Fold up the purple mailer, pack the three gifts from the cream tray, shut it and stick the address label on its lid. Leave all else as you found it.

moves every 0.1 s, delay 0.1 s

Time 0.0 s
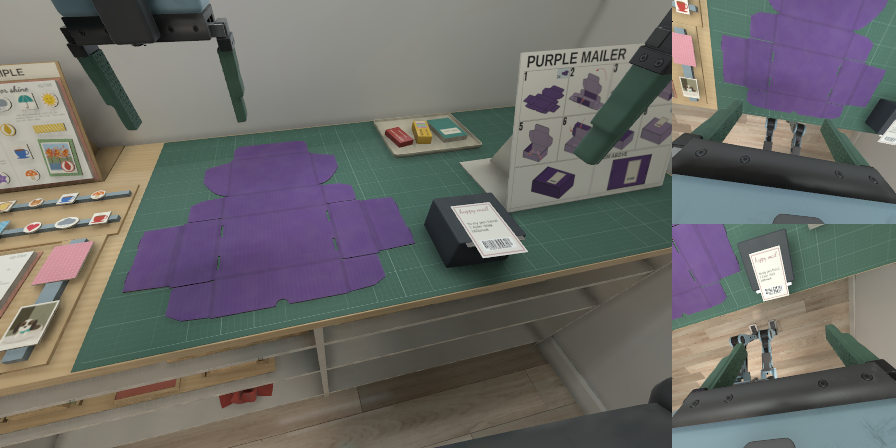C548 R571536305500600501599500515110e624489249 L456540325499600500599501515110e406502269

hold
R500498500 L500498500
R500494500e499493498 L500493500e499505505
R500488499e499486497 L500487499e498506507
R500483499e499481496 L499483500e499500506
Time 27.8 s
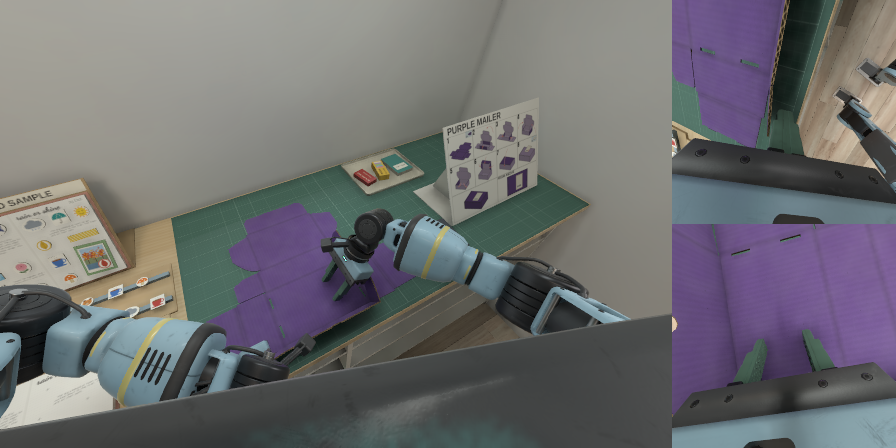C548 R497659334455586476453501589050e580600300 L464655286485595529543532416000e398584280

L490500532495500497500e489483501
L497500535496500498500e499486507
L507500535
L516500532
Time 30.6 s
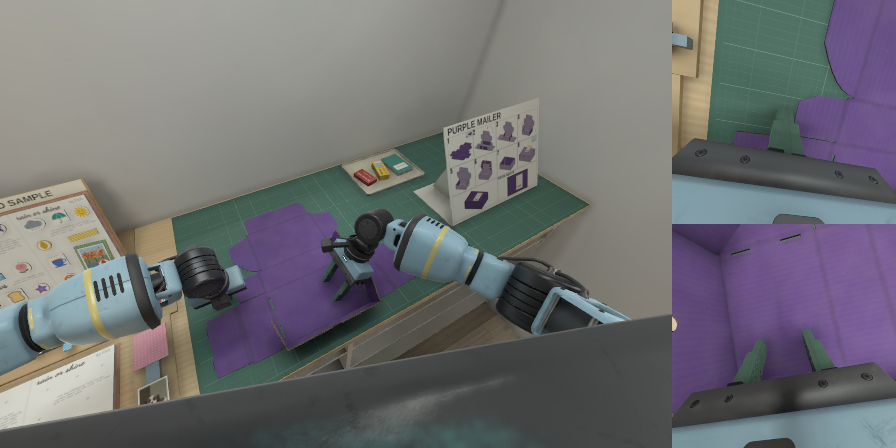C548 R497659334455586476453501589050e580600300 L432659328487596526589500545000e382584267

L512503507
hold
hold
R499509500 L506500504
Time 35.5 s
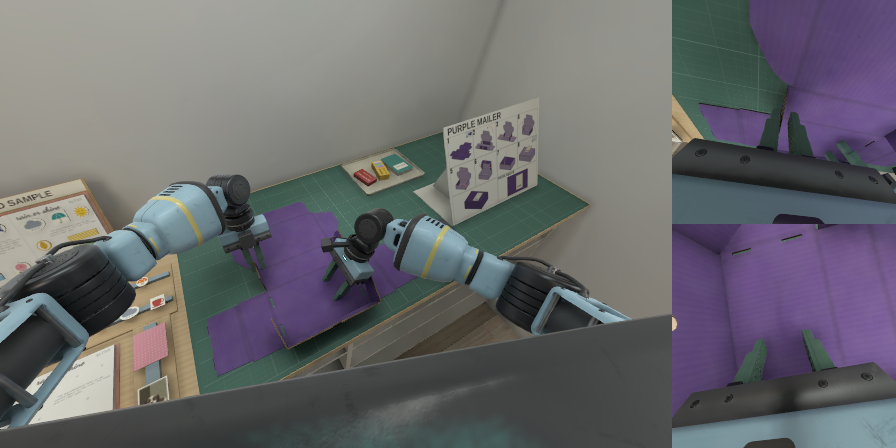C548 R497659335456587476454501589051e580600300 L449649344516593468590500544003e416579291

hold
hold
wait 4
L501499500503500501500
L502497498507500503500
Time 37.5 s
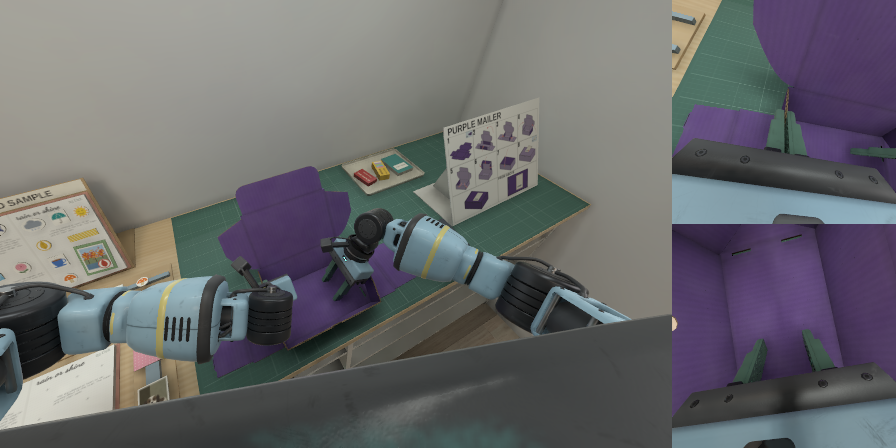C548 R497659334456587476453501588050e580600299 L457644328467567567590500544002e400585281

R512461504504502493500 L504508492509500505500
R519451506506502490500 L502506496503500502500
R526457506508502485500
R532468507510501480500
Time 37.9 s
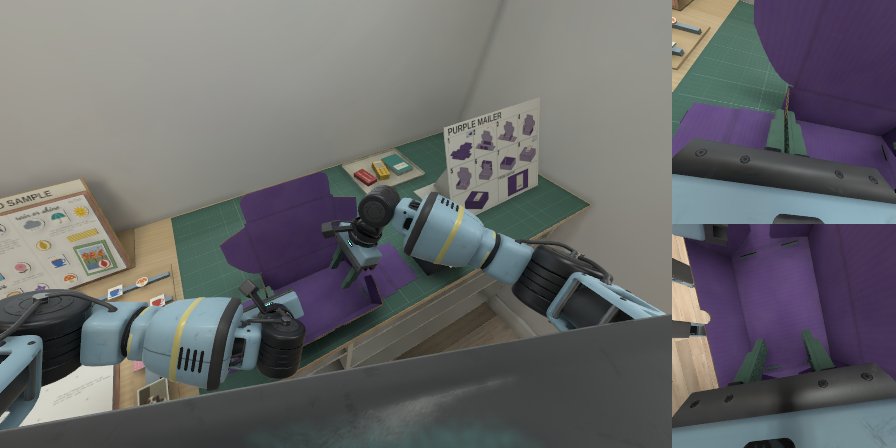C548 R504642336467593483455500589050e586593303 L458645325465558574590499544002e405589281

R533480508510501478500
R530491508510501479500
R521498506507500484500
R510500503503500492500
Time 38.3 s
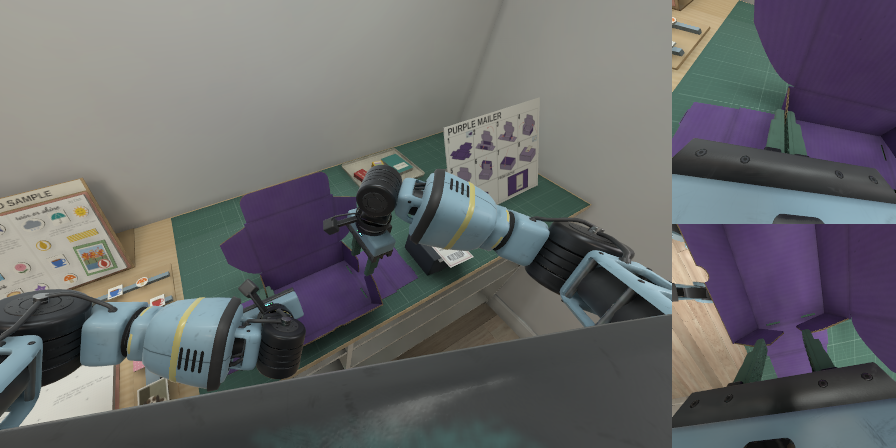C548 R517634339496600499456500590050e589584307 L458645325465558574590499544002e405589281

hold
hold
R504504497500500500540
R507508494500499500540
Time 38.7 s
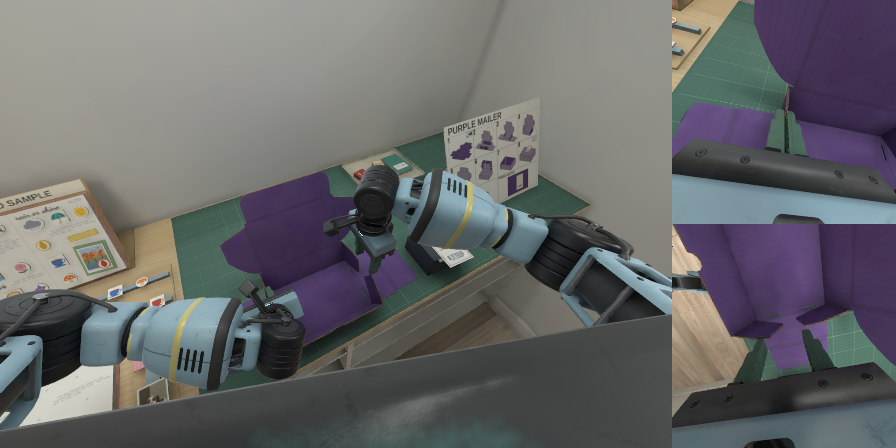C548 R518634339500600500456500590050e588583308 L458645325465558574590499544002e405589281

R506512495500499500540e507501496
R502514499500500500532
R500514501
R499514500
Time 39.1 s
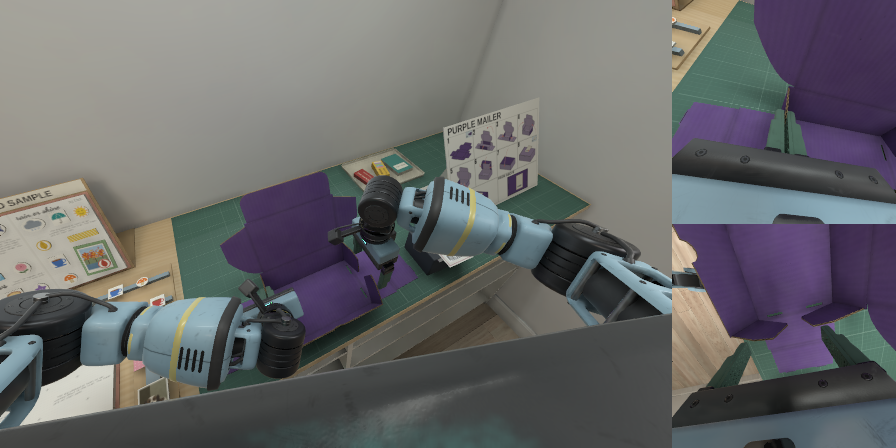C548 R520640338500600500456500590102e590584307 L458645326465558574590499544002e405589281

R497509505501500501500
R495507510
R494508513503500502500
R494509514505501502500
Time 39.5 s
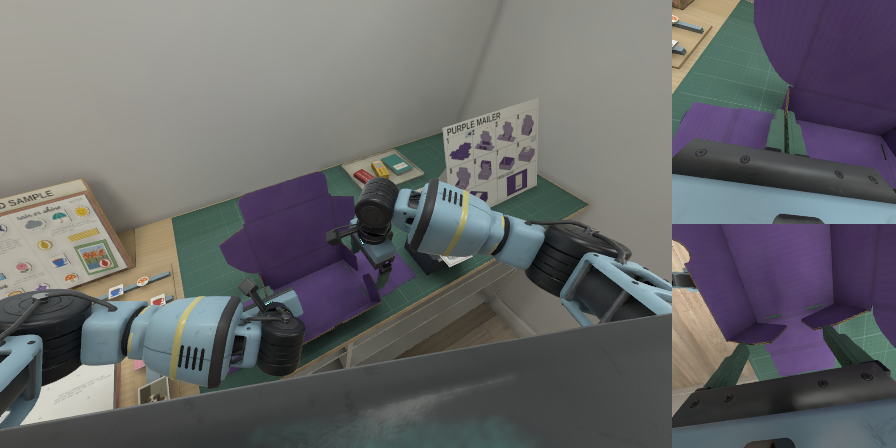C548 R519641341500600500455500589102e588585308 L458645326464558573589499545002e404589281

R496511509503501501500
R499513502500500500500
hold
R501512499
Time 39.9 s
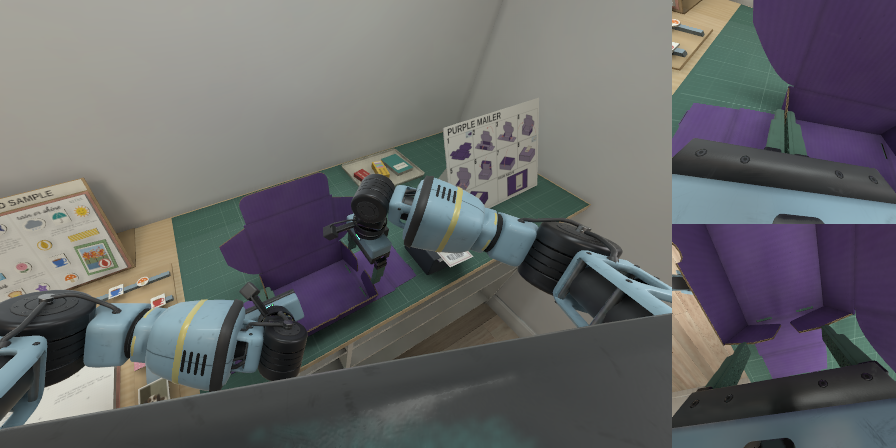C548 R518642344499600500455499590100e586585308 L458645325464556575590500544002e405590281

hold
hold
R499512497 L500504502498501500528
R497512496
L499502503
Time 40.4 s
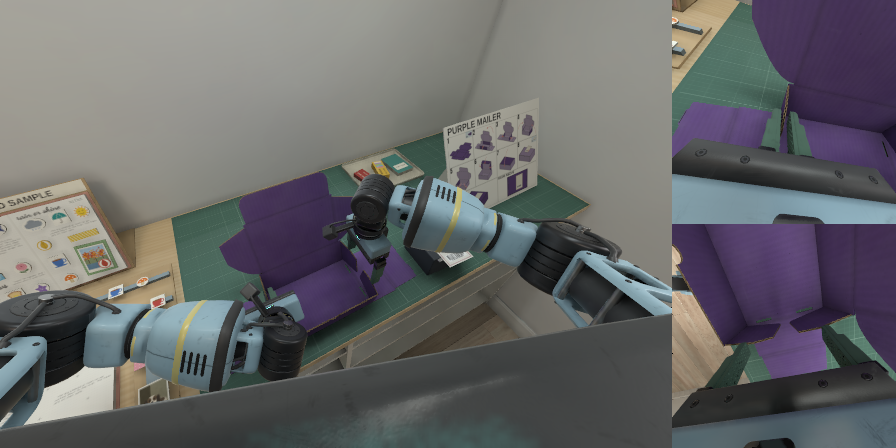C548 R517642343499600501455499590101e586585308 L458646325464557574590500543025e405590281

L500500502500500500500
hold
L500500501
hold
hold
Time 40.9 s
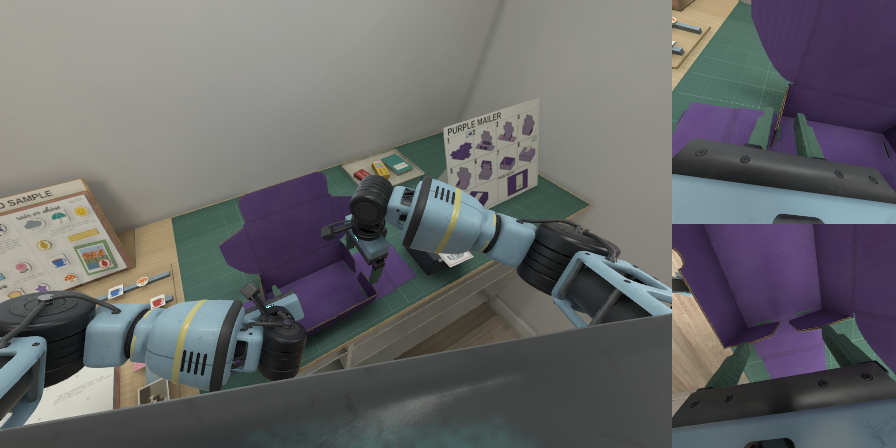C548 R516642343499600501456498590101e586585308 L458646325464557574590500543030e405590281

R501514497500500499479 L501484498490499495500
R500515496 L500470493479499490500
R498516495 L489471485474500488500e466474495
R496514493501500500500 L476480477474501487500e457474486
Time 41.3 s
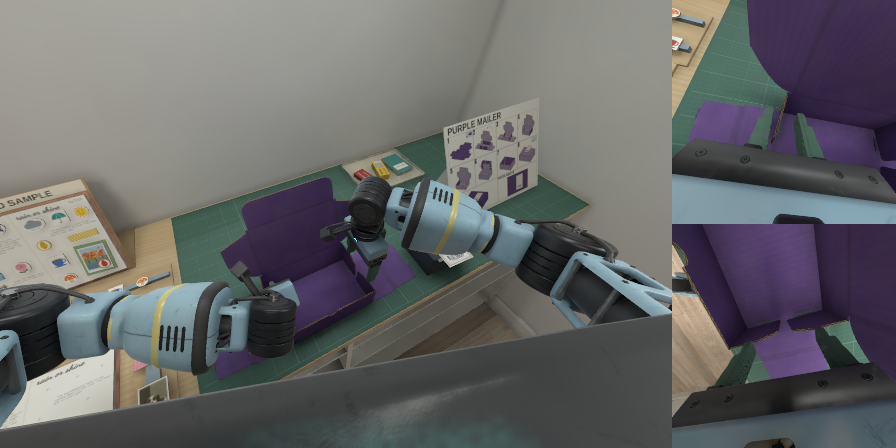C548 R516643343499600501456499590079e585585308 L458638323470573561590500544030e401586281

R493513492502500500500 L467489472476501488500e452478475
R493513490501500500500 L462497470478500489500
R494513491 L460503470480500490500
R495512492501501500500 L460510471481500491500
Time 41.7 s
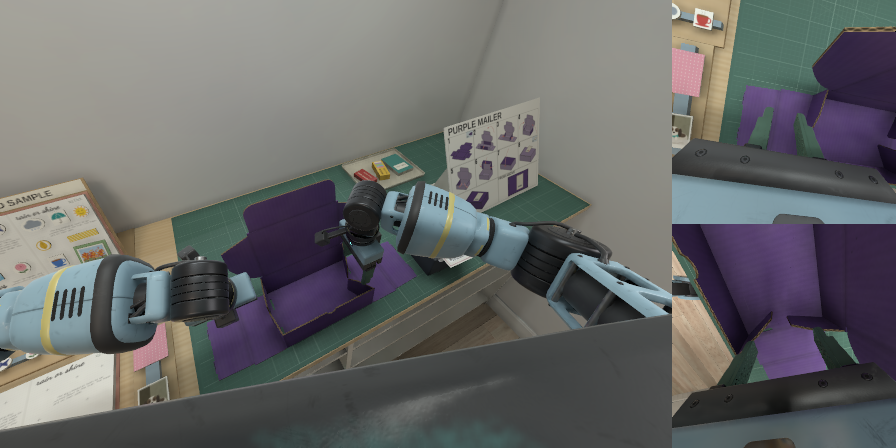C548 R513643341499600503455497589079e584586308 L443634310485594532590499544030e381576271

R496512493 L461518474483500492500
R496512494501500501500 L463525476485500493500
L468530480487500494500e485495473
L474533484489500496500e491499482
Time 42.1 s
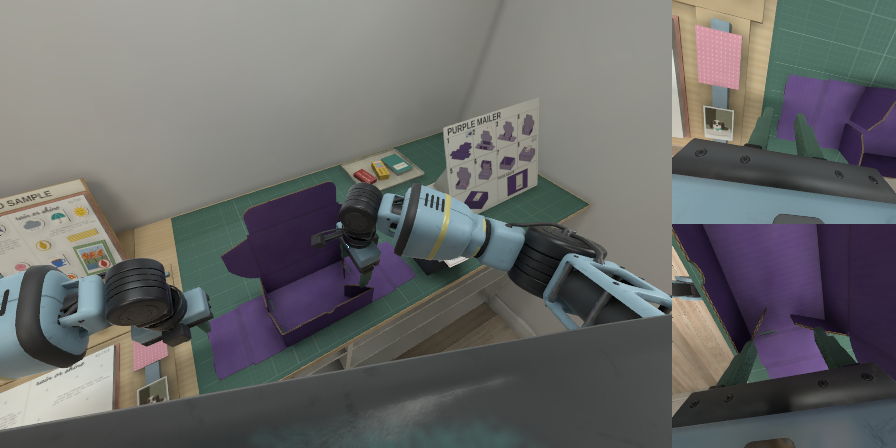C548 R512643340499600503455497589080e582587308 L427643299497600508590500544030e367572253

L484533491494500498500e498506491
L494530496498500499500e502510498
L499517500
hold
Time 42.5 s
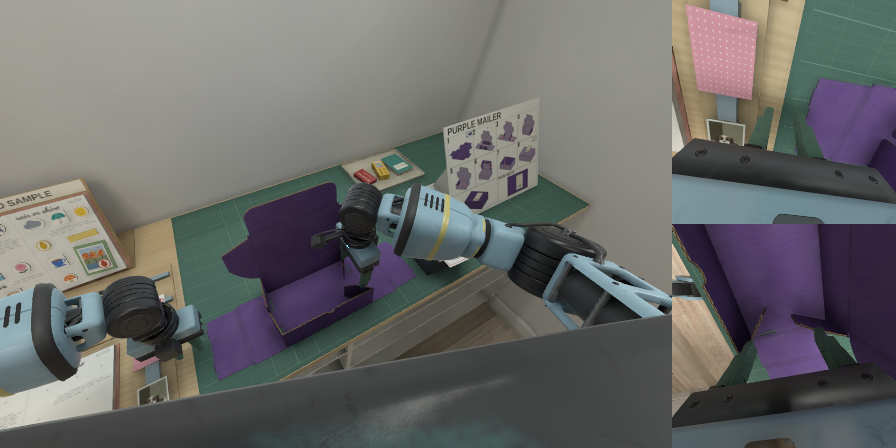C548 R511643340499600503455498589080e582587308 L421656295500600500590500544030e366574248

hold
L500500501
L500501501
L500506500500499500500
L501511498500498500500
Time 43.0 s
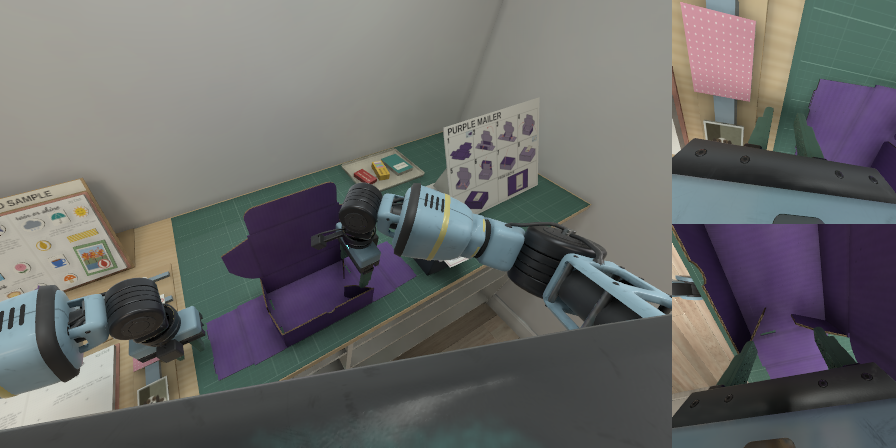C548 R511643340499600502455498589080e582587308 L421656295500600501590500544030e366574249

L502511499
L503509501
L507505504
L511503506
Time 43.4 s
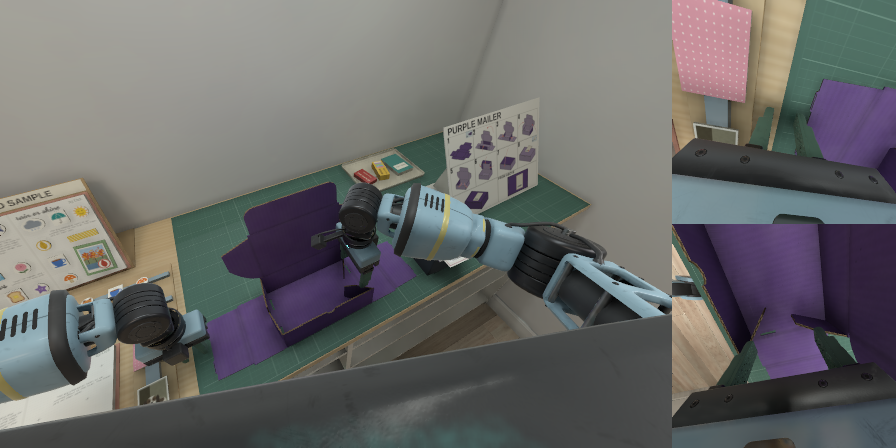C548 R512643340499600503455497589080e582587308 L422660295499600500589500545029e367576249

L512503506500500499500
hold
hold
L504501503
L504498503
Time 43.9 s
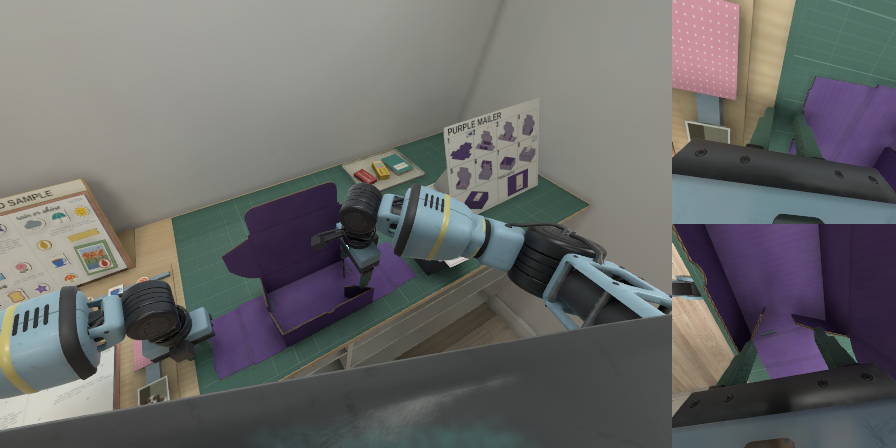C548 R512643340500600502455498589080e582587308 L424660296499600500589501545028e368577252

L506491504503500495500
L508484505505500490500
L512482508508500484500
L517486510510501480500
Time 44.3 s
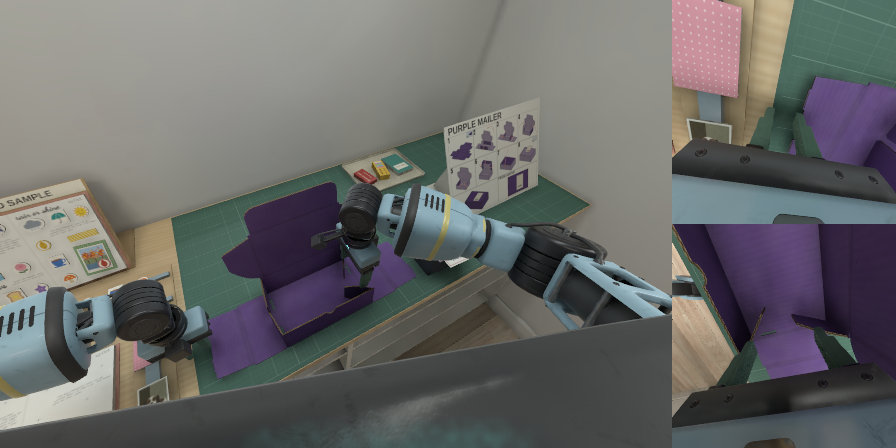C548 R512643340500600503455498589080e583587308 L425656296505600503589494546027e367576249

L523493512509501483500
R497512498 L527501513506501488500
L533507515502501494500
L527510514e515513523
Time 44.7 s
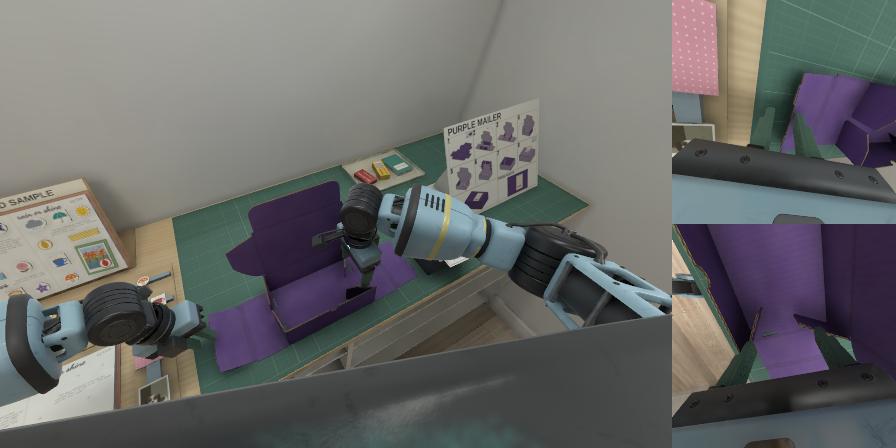C548 R512643340500600502454498589080e583587309 L432652300527595514585470543030e364575244

L519499511502500497500
L515489509504500493500
L515481508504500491500
L517476510504500491500
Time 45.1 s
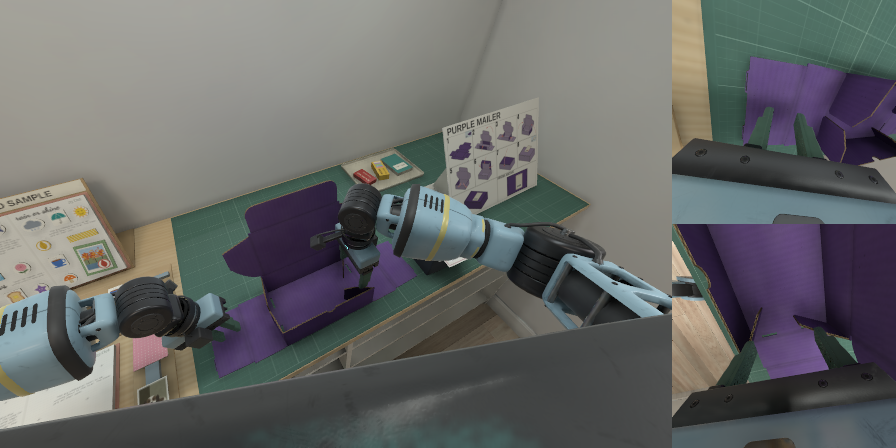C548 R511643340499600502455498589081e582587308 L442651306533593517583463542030e367578249

L522476512504500492500
L526479514503500494500
L529484516502500496500
L528489515e515504524
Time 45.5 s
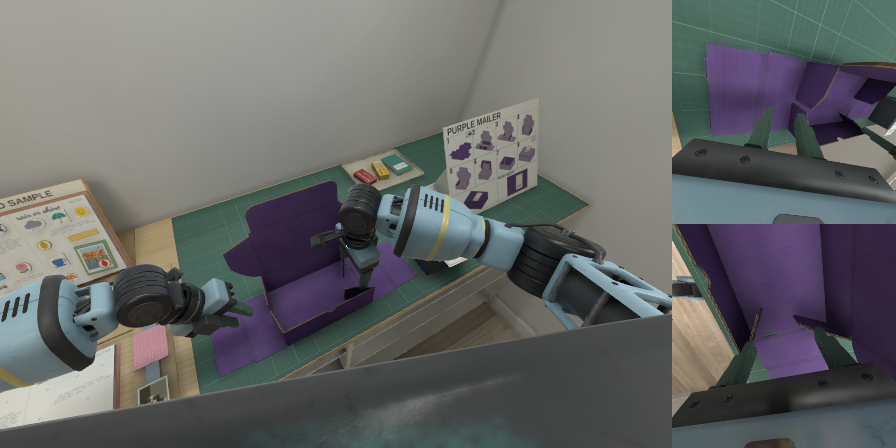C548 R511643340499600502455498589081e582587308 L453641311543588522578452540030e370579254

L518495510
hold
hold
hold
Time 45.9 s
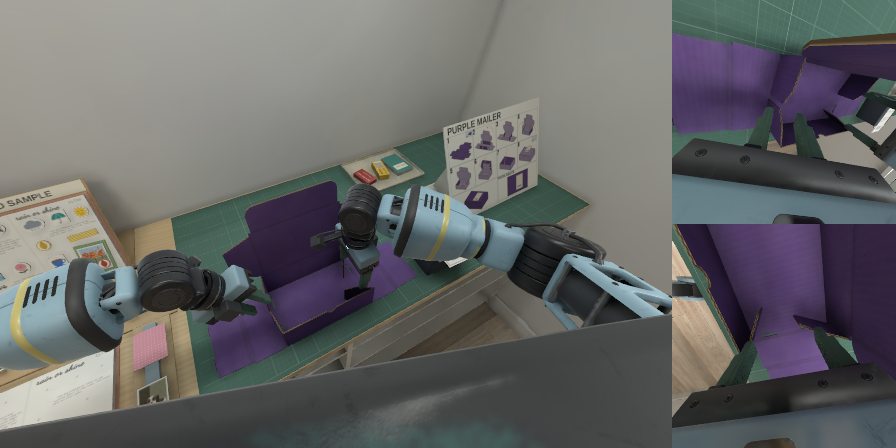C548 R511643339499600502455498589081e582587308 L459639314543587522578451540030e373579258

hold
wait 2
L499502501
hold
hold
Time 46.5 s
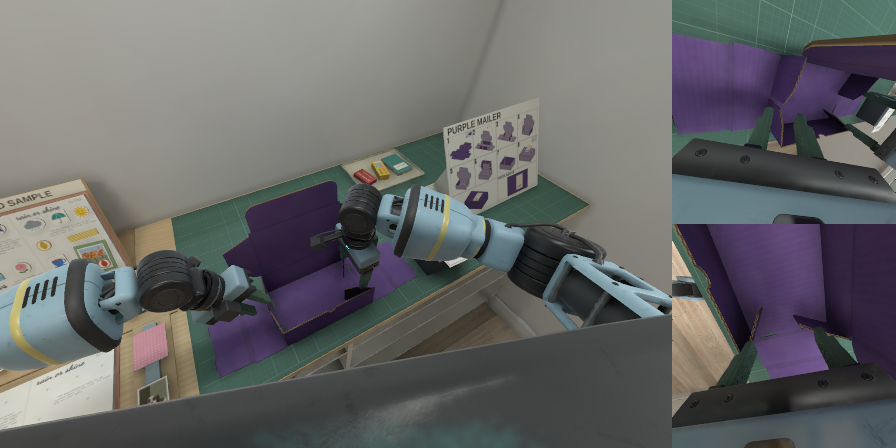C548 R511643339499600502455498589080e582587308 L459639314543587523578451539030e373579258

hold
L483499491497500505500
L465498480494500511500
L456500476492500514500
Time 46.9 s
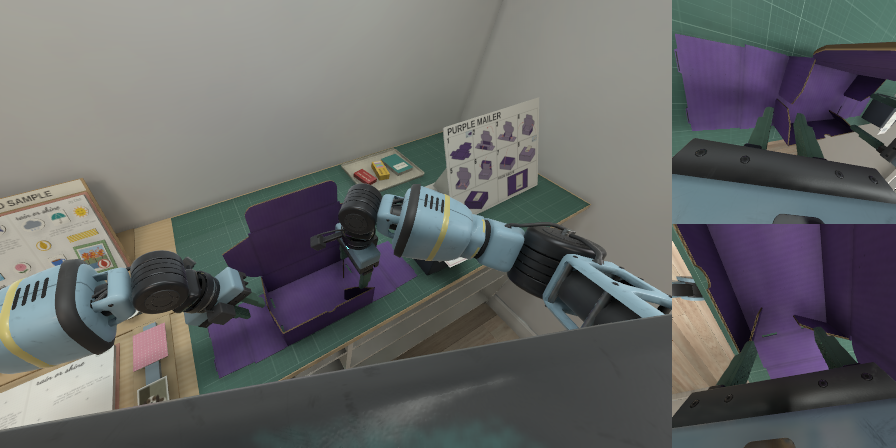C548 R511643339499600502455498589080e582587308 L454639311538590520580457541030e371578257

L454504475491500516500
L453509476491500517500
L454515477491500518500e493490491
L459523480492500516500
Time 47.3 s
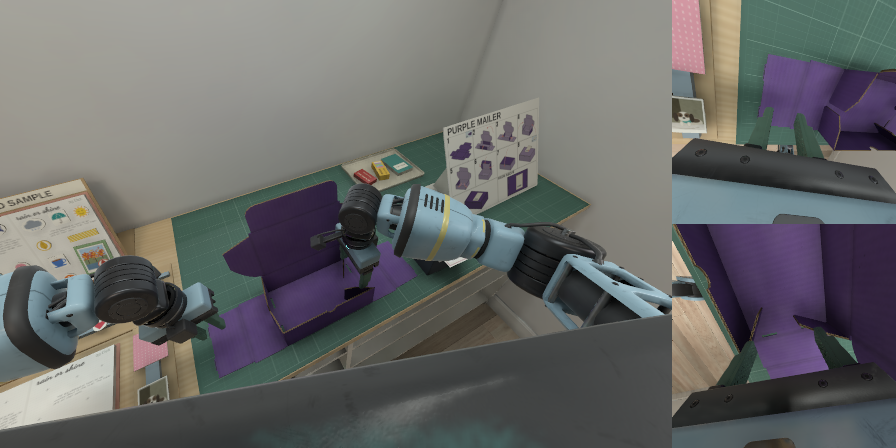C548 R511643339499600502455498589081e582587308 L434641300516598508588482545030e366572251

L467529485493500513500
L481532491495500508500
L493529498
L499517501
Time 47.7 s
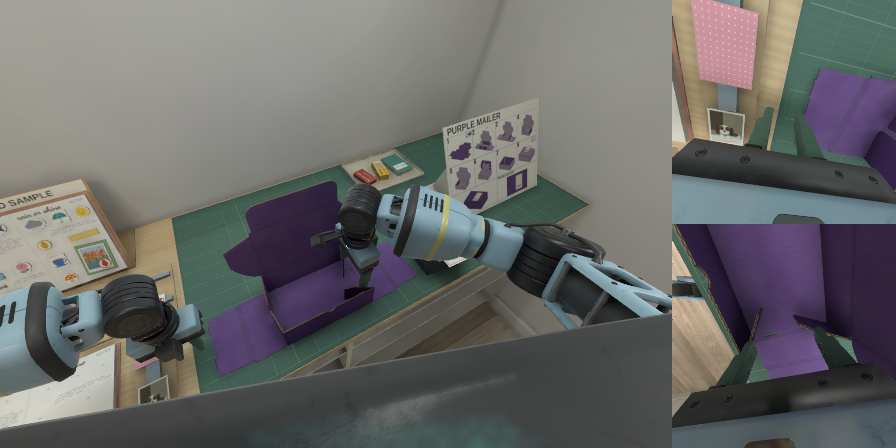C548 R511643340499600502455498589080e582587308 L423654294500600500589500545030e365573249

L500505501
L500501501
hold
L500502501
L501507501
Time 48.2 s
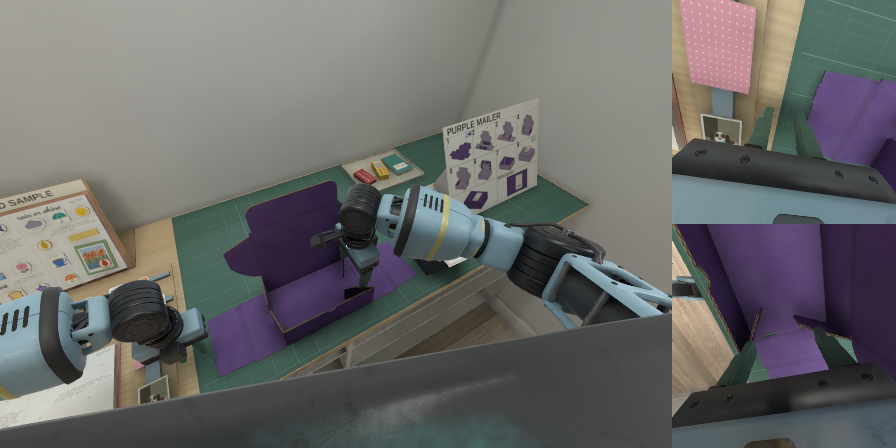C548 R511643340499600502455498589080e582587308 L423656294500600500589500545030e366575249

L502512502
L502510503
L503506503
L507503504
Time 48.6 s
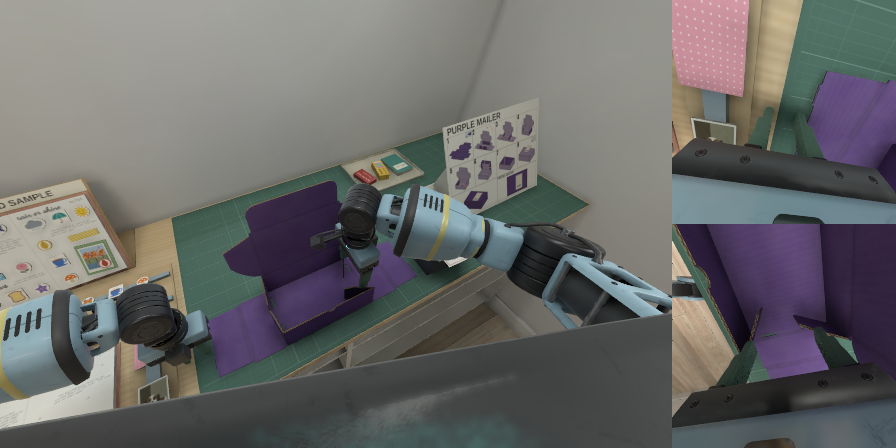C548 R511643340499600502455498589080e582587308 L423660295500600500589500545030e367577250

L511503506
L509503505
hold
L504503503501501499500
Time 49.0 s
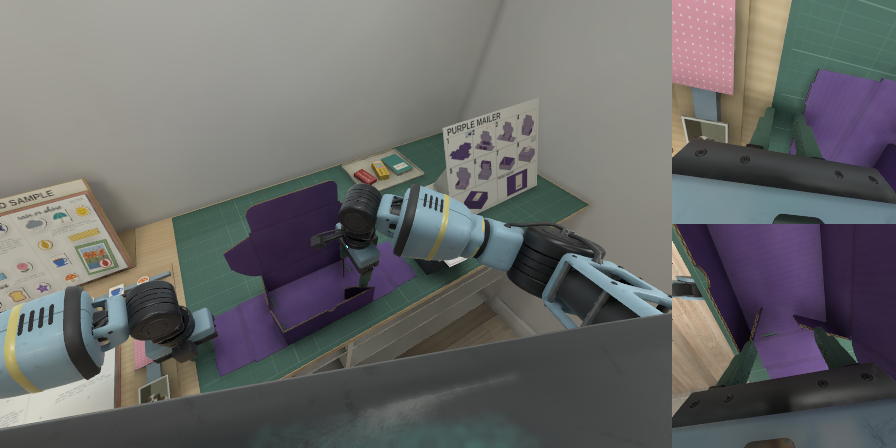C548 R511644340500600503455498589080e582587308 L425660296499600500589501546028e369578252

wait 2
L504502503
L504500503
L504498503
L505496503
L505494504501500497500
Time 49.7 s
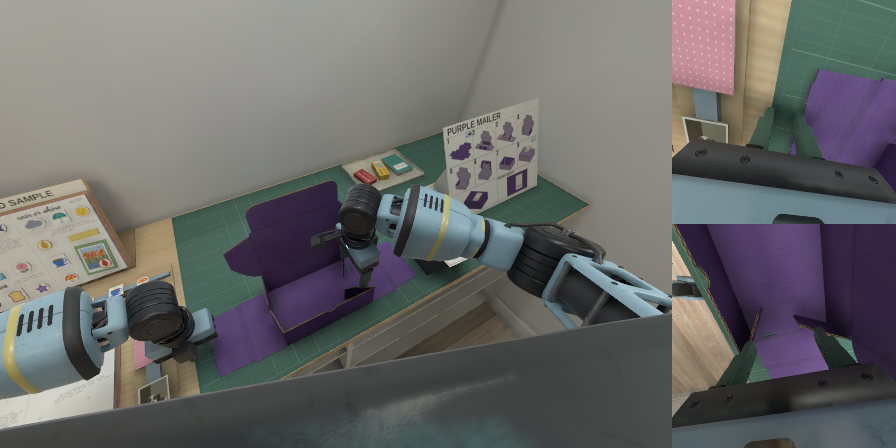C548 R511643340500600503455498589080e582587308 L426660296499600500589501545028e369578252

L505493504502500495500
L505495504
L504498503
L504499503501501499500
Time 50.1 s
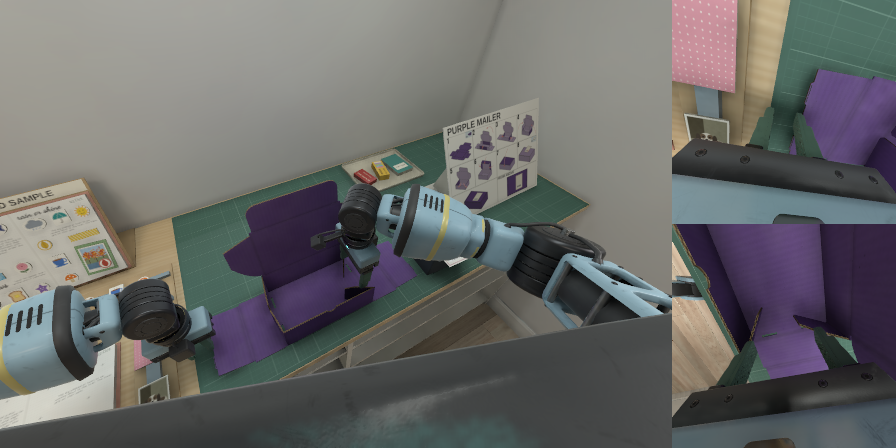C548 R511643340500600503455497589080e582587308 L426658296502600501589498546028e368577251

hold
L504499503
L506495504
L508490505
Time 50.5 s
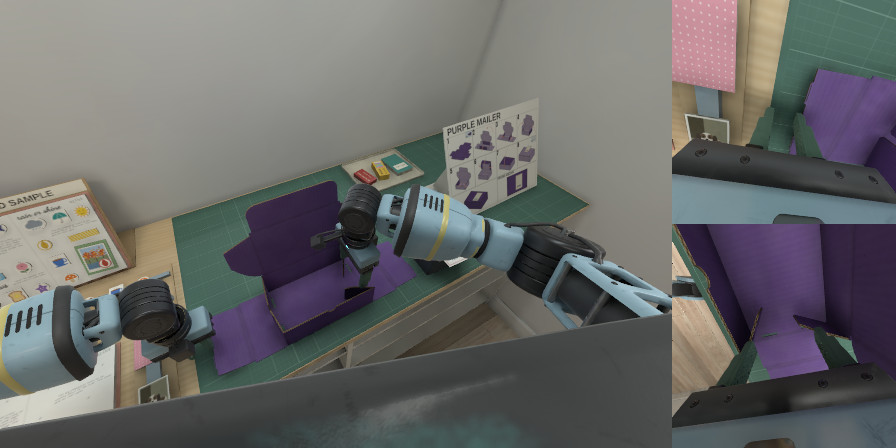C548 R511643340500600503455497589080e582587308 L426657296502600501589498545028e368577251

L511487506e500495507
L513486507501501497500
L516488508502501495500
L518492510503501493500
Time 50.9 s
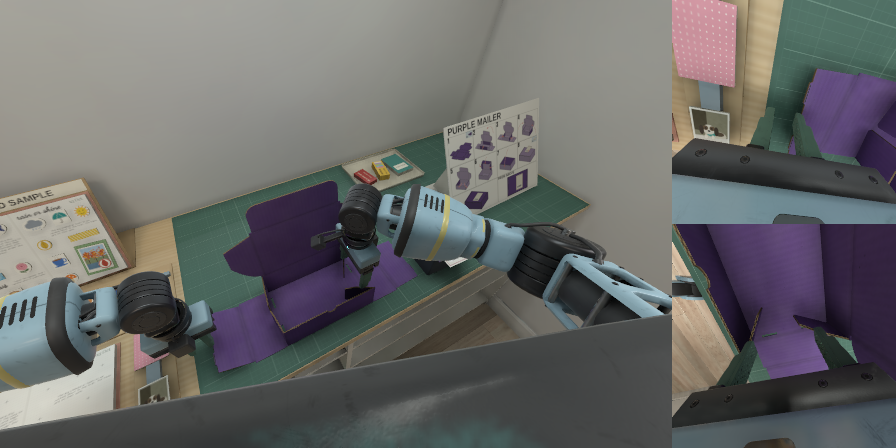C548 R512643340500600503455498589080e582587308 L428652297502600501589498545027e368575253

L520501511505501490500
L517507510506500488500
L516511509506500487500
L514513508506500488500
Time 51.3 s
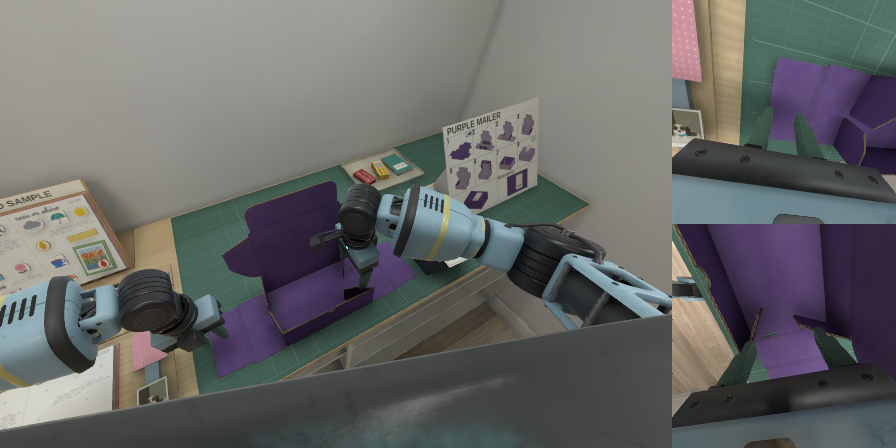C548 R511643339499600502455497589080e582587308 L437652301518598509588480544030e368577251

L508509505504500493500
hold
hold
hold
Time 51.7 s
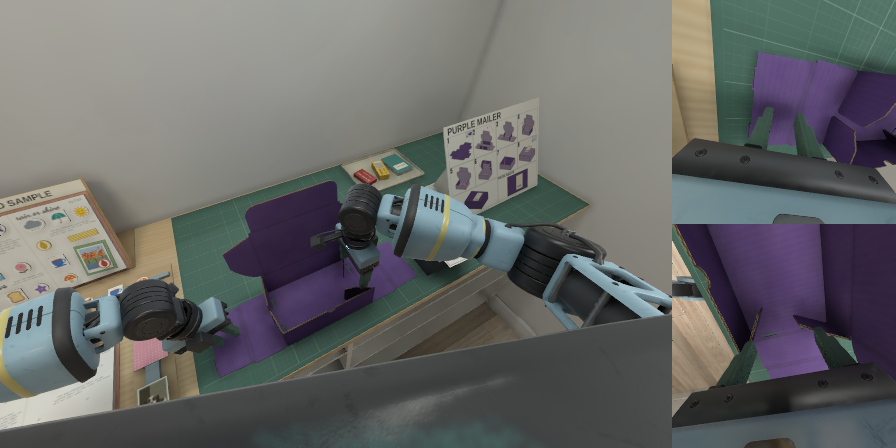C548 R511643339499600502455497589080e582587308 L440655302526596513586471543030e368579250

L479498491495501508500
L460496482491503517500
L459500483491508518500e495486501
L467508487492512515500
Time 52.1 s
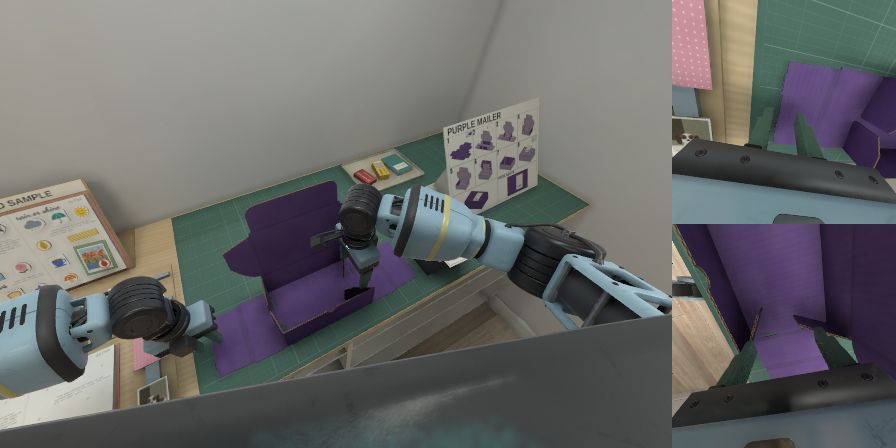C548 R511643339499600503455497589080e582587308 L429654297511599505590488541030e366576249

L481513494495509509500
L496516499
L502513502
L504508503
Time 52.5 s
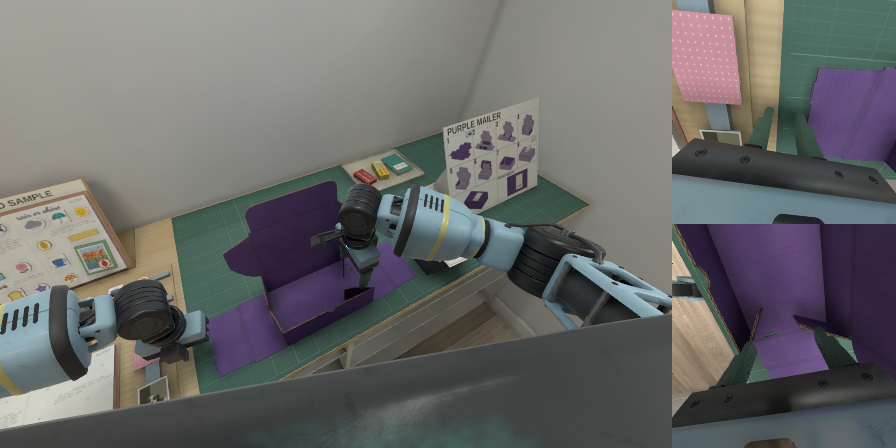C548 R511643340499600502455497589080e582587308 L423659295500600499595500532030e367575251

L506503505
L509503506
L508503505
hold
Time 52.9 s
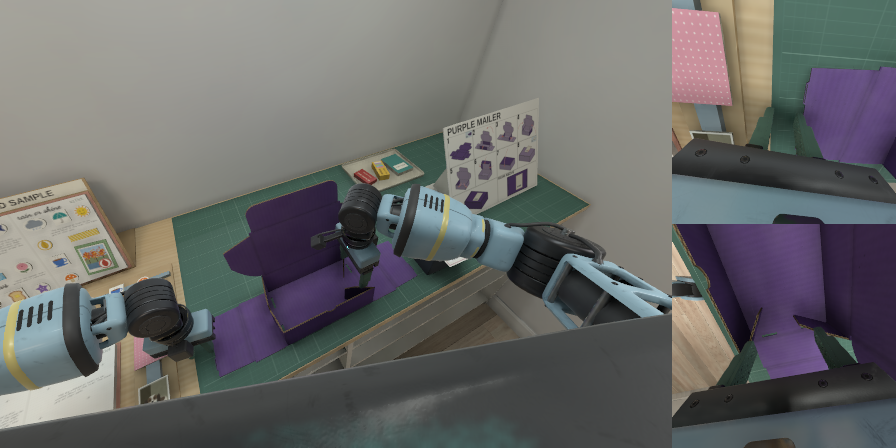C548 R511643340499600503455497589080e582587308 L425660296500600498595501532028e369577253

hold
L504501503501500499500
L504500503503500500500
L504499504508501502500
L504498504513501503500
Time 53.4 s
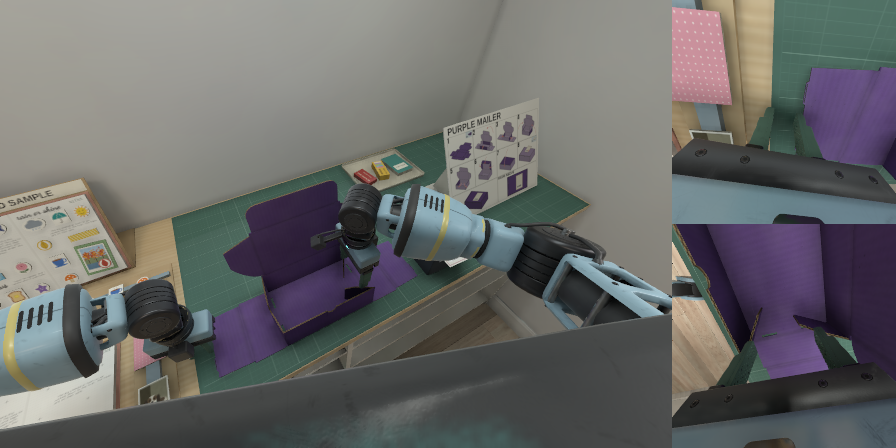C548 R511643340500600503455498589080e582587308 L425660296499600500595501532028e369577253

L504497504516500504500
L504496503518500504500
L504496502518501504500
L505496502517500504500
